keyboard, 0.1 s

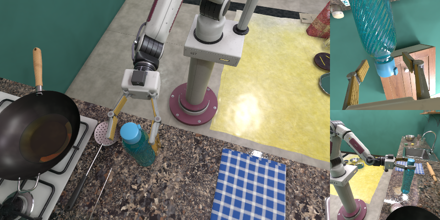R -99 421 139, -13 5 -99, 99 0 -13, 92. Camera 1609, -3 90 44, 100 4 0

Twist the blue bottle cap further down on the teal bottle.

> q5
